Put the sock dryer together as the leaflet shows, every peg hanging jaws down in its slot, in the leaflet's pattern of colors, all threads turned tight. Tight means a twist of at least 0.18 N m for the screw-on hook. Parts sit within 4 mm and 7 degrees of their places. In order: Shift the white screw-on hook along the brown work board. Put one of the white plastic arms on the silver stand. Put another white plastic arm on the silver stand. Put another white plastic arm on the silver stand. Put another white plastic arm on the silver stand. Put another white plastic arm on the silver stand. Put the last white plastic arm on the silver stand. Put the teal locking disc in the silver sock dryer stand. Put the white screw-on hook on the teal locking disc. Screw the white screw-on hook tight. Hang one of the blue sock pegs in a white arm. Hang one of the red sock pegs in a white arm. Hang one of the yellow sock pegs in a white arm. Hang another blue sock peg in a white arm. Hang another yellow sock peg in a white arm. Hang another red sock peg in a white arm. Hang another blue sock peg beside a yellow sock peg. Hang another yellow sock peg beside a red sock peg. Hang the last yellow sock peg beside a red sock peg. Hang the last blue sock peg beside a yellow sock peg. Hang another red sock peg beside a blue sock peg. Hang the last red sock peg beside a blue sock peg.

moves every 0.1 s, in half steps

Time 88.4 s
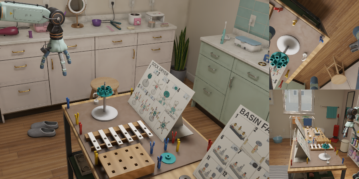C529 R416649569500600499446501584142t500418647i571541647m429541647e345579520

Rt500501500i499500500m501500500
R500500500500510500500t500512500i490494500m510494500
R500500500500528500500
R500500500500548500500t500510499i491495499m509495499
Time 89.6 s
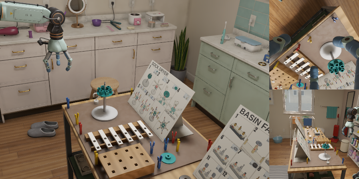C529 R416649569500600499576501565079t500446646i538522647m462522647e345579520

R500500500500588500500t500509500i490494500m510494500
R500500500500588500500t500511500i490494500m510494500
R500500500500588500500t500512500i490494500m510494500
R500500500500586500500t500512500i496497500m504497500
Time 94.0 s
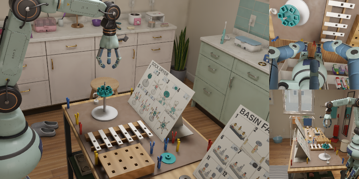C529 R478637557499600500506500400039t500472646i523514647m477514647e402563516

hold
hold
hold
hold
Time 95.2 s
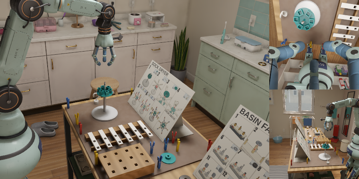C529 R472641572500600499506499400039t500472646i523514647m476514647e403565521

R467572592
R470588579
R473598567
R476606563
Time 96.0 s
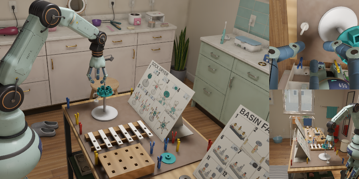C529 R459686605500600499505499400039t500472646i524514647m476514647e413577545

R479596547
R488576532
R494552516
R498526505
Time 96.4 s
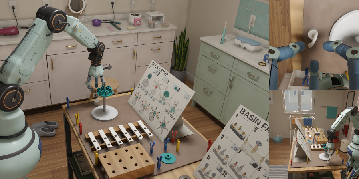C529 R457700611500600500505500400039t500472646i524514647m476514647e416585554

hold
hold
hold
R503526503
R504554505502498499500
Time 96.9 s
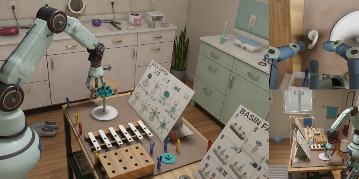C529 R457702611500600500505500400039t500472646i524514647m476514647e417587555

R502574505
R501580502
R500574500
R500554500
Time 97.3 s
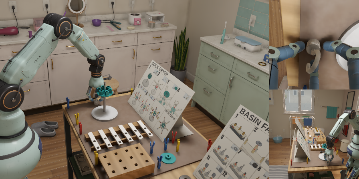C529 R457719612500600501506501400039t500472646i524514647m476514647e421595561

R500528500
hold
hold
Rt500504500i495497500m505497500
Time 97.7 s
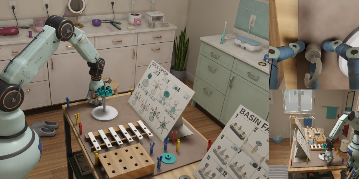C529 R457723612500600501506501400039t500472646i523514647m476514647e422597562

hold
Rt500504500m505497500
Rt500504500i495497500m505497500
Rt500504500i495497500m505497500
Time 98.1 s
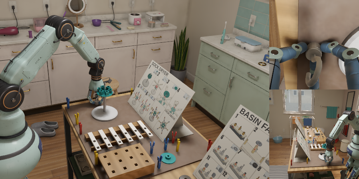C529 R457723612500600501506501400027t500477647i518510647m482510647e422597562

Rt500502500i495497500m503499500
Rt500502499i496498498m505497498
Rt500507497i491495495m510494495
Rt500511495i486492492m515491492
hold
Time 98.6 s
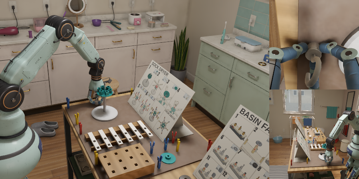C529 R457723612500600501506501400024t500478646i516509647m483510647e422597562

Ri487493493m514492492
hold
hold
R500482500i487494493
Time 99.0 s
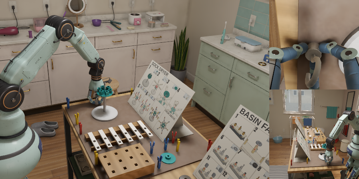C529 R457723612500600501506501400023t500479646i516509646m483510647e422597562

R504462500
R523454507
R547456516
R563480522
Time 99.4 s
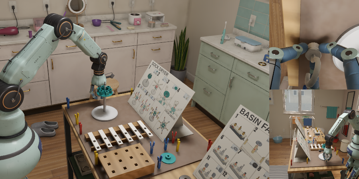C529 R463713613501600501506501400023t500479646i516509646m483510647e422595560

R567506522
R554528517
R536542512
R516540506
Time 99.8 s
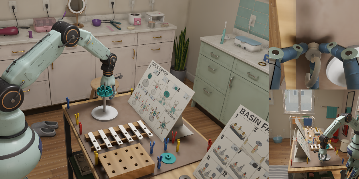C529 R474718617500600500506500400023t500479646i516509646m483510646e429605563

R503530503t500508497i490496496m510493495
R500514500t500503499i497499499m504498499
Rt500499500i501500500m499501500
Rt500497500i503501500m498502500
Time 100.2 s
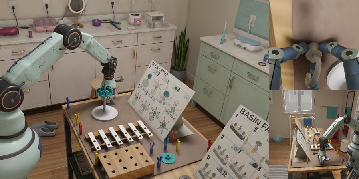C529 R475722618500600501506501400026t500478646i517509647m482510647e430607564

Rt500495500i504502500m496502500
Rt500494500i506504500m494503500
Rt500497500
hold
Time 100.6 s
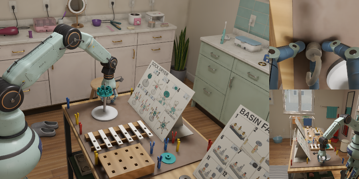C529 R475722618500600501506501400038t500472646i523512647m477513647e430607564

Ri501501500
hold
hold
R500478500
R500456500
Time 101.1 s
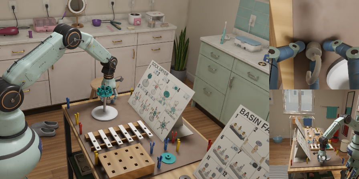C529 R475721618500600501506501400039t500472646i524513647m476514647e430606563

R500438500
R502430499t500499500i501501500m499501499
R509428496500490500500
R521428488500478500500
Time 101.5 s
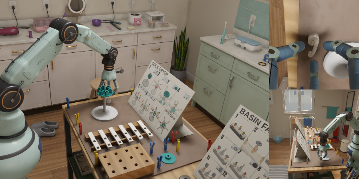C529 R476706617501600501509501400041t500472646i524514647m475514646e427598559

R546432471501462502500
R573434454503448501500
R585448435503438501500
R584468423503432501500
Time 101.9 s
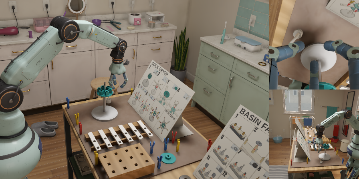C529 R489692608499600503544503410042t500471646i525514647m475515646e431595552

R574498412504428498500
R566520402505424498500
R559530397505424498500
R557532393505422496500
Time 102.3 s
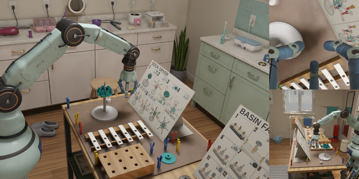C529 R504694587497600506585505448042t500471646i525514647m475515646e439595541

R556526396505424496500
R558520395505426496500
R561516396505428496500
R563516397505430496500
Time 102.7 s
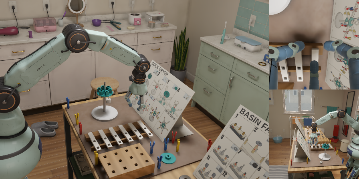C529 R517699564496600508600504502042t500471646i525514647m475515646e447598531

R559524408505438496500
R550534421503448497500
R534538449502464495500
R517538475501478497500
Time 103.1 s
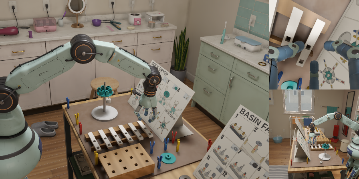C529 R528706547495599510592501540042t500471646i525514647m475515646e454606523

R506524493499488498500
hold
hold
hold
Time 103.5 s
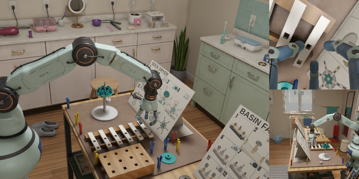C529 R528709546495599509589501545042t500471646i525514647m475515646e456608522

R497520503500502500500
R494540505502502499500
R494546505
R496538502
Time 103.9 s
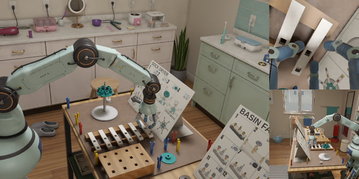C529 R527716547495599510590500544042t500471646i525514647m475515646e457610523

R500522500
R500506500
hold
Rt500504500i495497500m503498500
hold
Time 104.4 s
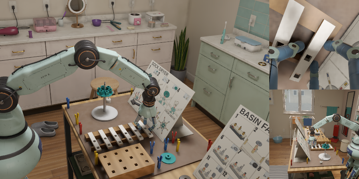C529 R527718547495599510590500544040t500472646i524514647m475515646e457612523

Rt500504500m503498500
Rt500504501i495497500m503498501
Rt500504500m503498500
Rt500499500i499499500m504498500
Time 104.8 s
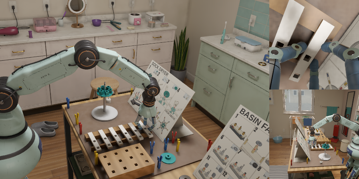C529 R527718547495599510590500544031t500476647i519512647m479512647e457612523

Rm505497500
hold
Rm505497500
Rt500502499i498498499m501499499
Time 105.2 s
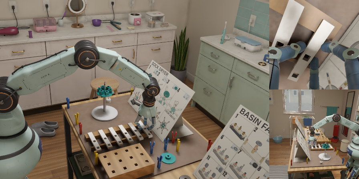C529 R527718547495599510590500544029t500474647i519511647m483510647e457612523

Rt500505498i494496497m504497497
Rt500506498i493496497m504497497
hold
Ri498497499m503497499
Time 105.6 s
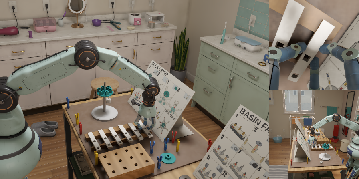C529 R527719547495599510590500544025t500475646i515510646m485510646e457612523

hold
Rm502496499
hold
R500498500
R500480500
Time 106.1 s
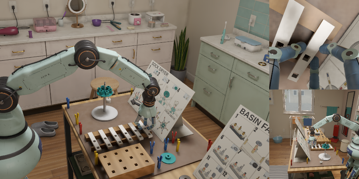C529 R527718547495599510590500544025t500475646i515510646m485510646e457612523

R498458501499500498500
R489438509499492498500i500496500
R478428523497480499500
R462420541496466495500
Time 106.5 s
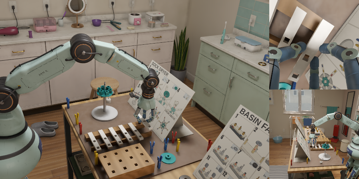C529 R525706549496600509586499550025t500475646i516510646m485509646e453604524

R447418557496454495500
R440412562496448495500i496498498m503497499
R441410559494444496500
R444408556494444496500
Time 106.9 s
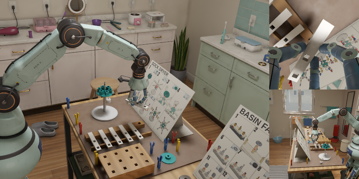C529 R513687562498600504561498579024t500475646i515510646m485510646e440590529

R445410558494444496500
R437422565495444498500i498496499m503497498
R432442572493450499500
R436476568494460501500
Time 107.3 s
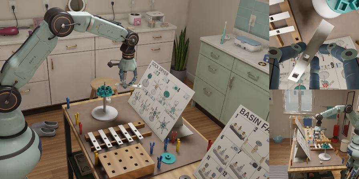C529 R499670576500600499524501597024t500475646i515510646m486510646e428581534

R445508558496468500500
R467528534498480501500
R487532515501490502500
R499522503
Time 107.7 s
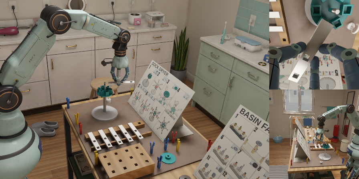C529 R491674584500600497507503600024t500475646i515510646m486510646e425581538

R500508500500500500500
hold
hold
R503502501501500506500
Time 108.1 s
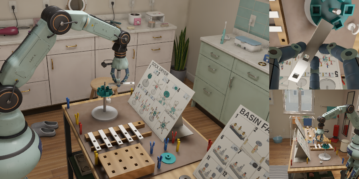C529 R491675584500600497507503600024t500475646i515510646m486510646e426581538

R504504500501500513500
R506506499
R504508500i499497498m502496498
R498512501
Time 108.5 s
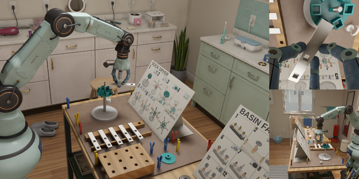C529 R492676584495600497507503600024t500475646i515509646m486510646e429584539

R498516501
R500518500
R500520500
R500518500
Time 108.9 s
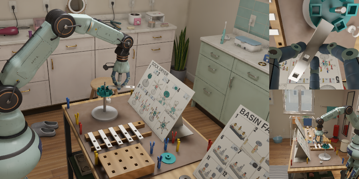C529 R492680584495600497507503600024t500475646i515509645m486510645e429585539

R500516500
Ri500497500
hold
hold
